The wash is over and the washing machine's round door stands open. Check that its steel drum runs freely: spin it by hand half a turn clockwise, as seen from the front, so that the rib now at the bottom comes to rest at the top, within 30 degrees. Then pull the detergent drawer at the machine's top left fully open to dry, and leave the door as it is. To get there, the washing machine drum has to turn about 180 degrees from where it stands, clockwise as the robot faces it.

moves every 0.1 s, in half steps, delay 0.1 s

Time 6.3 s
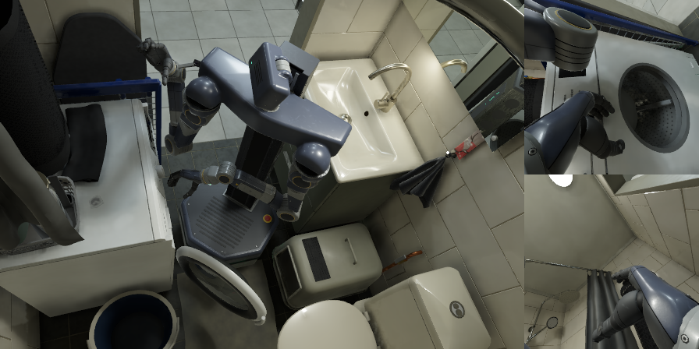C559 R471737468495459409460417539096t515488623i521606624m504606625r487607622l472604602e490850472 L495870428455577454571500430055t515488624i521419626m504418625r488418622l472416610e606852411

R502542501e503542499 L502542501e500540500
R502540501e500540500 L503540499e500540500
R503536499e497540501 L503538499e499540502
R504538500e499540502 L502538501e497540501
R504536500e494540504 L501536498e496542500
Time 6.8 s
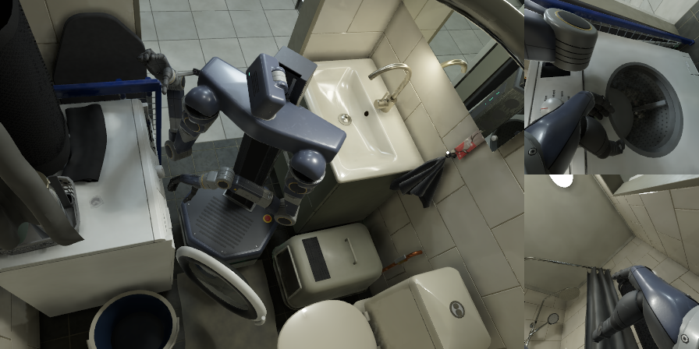C559 R470747468495459409460417540096t515488623i521606624m504606625r487607622l472604602e489861472 L496880428455577454571500430055t515488624i521419626m504418625r488418622l472416610e606863411

R502526501e483536511 L502528501e493542502
R502516501e486522510 L502516501e495528502
hold
hold
hold
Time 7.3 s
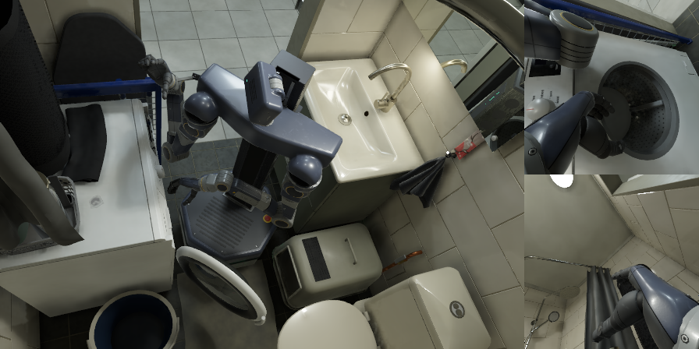C559 R470753468495459409460417539096t515488623i521606624m504606625r487607622l472604602e487868474 L495886428455577454571500430055t515488624i521419626m504418625r488418622l472416610e605872411

hold
hold
R503506499e503506499 L502506501
R503514499e503516499 L502516501e500516500
R503524499e500526500 L500526500e498526499
R502534501e497534501 L501534498e497536501
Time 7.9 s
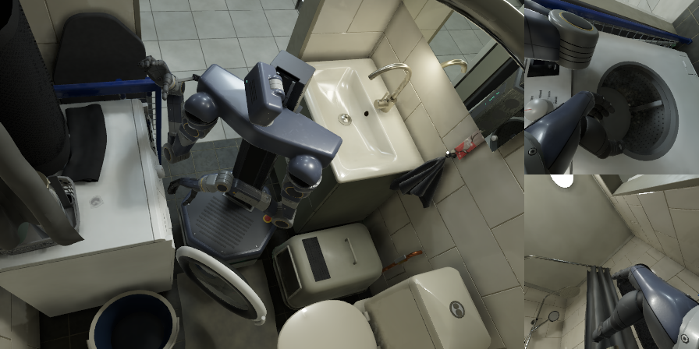C559 R470755468495459409460417539096t515488623i521606624m504606625r487607622l472604602e488870473 L496888428455577454571500430055t515488624i521419626m504418625r488418622l472416610e605873411

R502542501e503542499 L502542501e500542500
R502550501e512546491 L503550499e503542499
R504552501e515546488 L502552501e503540499
R504544501e507542494 L502546501e500540500
R503540499e501540498 L502540501e500540500
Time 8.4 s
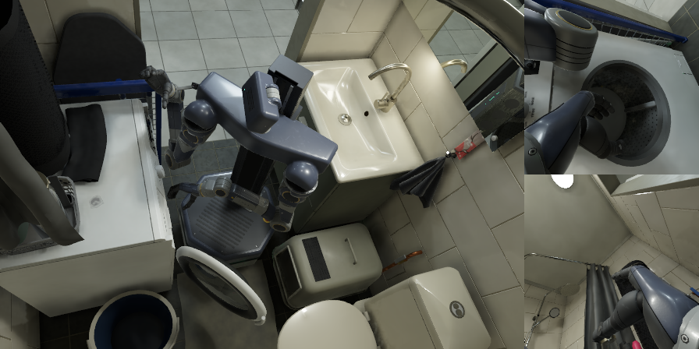C559 R470768468495459409460417540096t515488623i521606624m504606625r487607622l472604602e490881472 L495900428455577454571500430055t515488624i521419626m504418625r488418622l472416610e606883411

R503536499e497540503 L502536501e498540499
R502538501e497540501 L501538498e498540499
R502538501e497540501 L500538500e497540501
R502540501e500540500 L502540501e499540502
R504540501e503542499 L502542501e500540500
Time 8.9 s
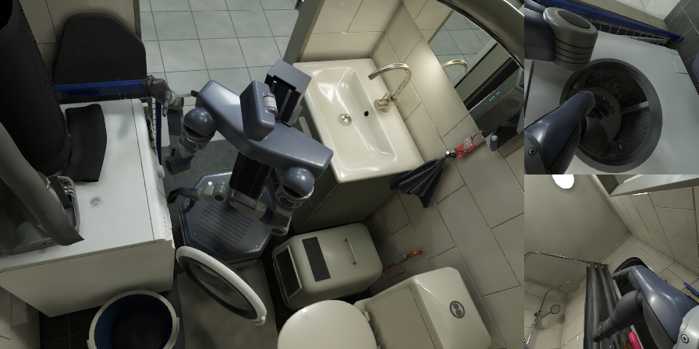C559 R470779468495459409460417539096t515488623i521606624m504606625r487607622l472604602e489892472 L495911428455577454571500430055t515488624i521419626m504418625r488418622l472416610e605894411

R502538501e500540500 L503540499e500540500
R503540499e500540500 L502538501e500540500
R503538499e497540501 L501536498e497542501
R503540499e500542500 L500540500e497542501
R502540501e500542500 L500542500e498542499
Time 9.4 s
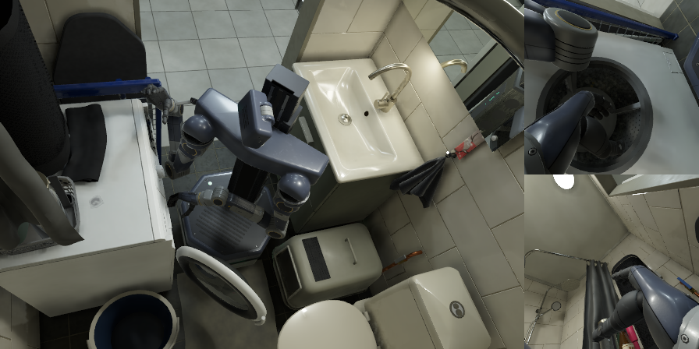C559 R470790468495459409460417539096t515488623i521606624m504606625r487607622l472604602e490903472 L496922428455577454571500430055t515488624i521419626m504418625r488418622l472416610e606906411

R502540501e500542500 L502542501e500542500
R502540501e500540500 L502540501e500542500
R502540501e500540500 L501538498e500540500
R502538501e500540500 L501538503e498540499
R503536499e497540501 L502538501e497540501
